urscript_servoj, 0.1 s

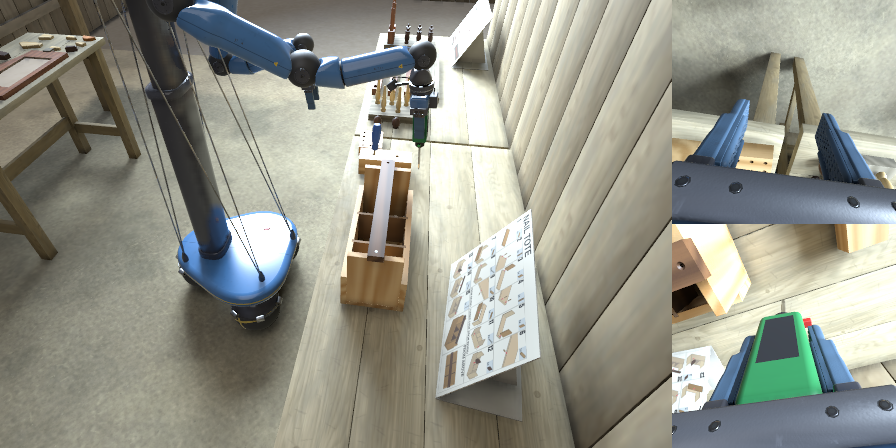R joints -9 54 49 -1 -97 15, 732 -122 293, 11 0 -99, 12 99 1, 46. L joints 5 -21 131 0 -103 -5, 324 238 159, 12 2 -99, 0 100 2, 65. Torso joints 756. Base. Camera 674 -1278 993, -12 71 -69, 99 17 -1
servoj([-0.1497, 0.9478, 0.8548, -0.0199, -1.6919, 0.2697]) # right
rq_move(130) # right
servoj([0.0864, -0.3606, 2.2799, -0.0063, -1.7984, -0.0860]) # left
rq_move(78) # left
set_torso([0.756])
set_base([0.000, 0.000, 0.0000])

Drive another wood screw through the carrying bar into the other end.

servoj([-0.2431, 0.9380, 0.8424, -0.0243, -1.6835, 0.3452]) # right
rq_move(157) # right
servoj([0.0873, -0.3622, 2.2808, -0.0056, -1.7971, -0.0867]) # left
set_base([0.000, 0.000, 0.0001])
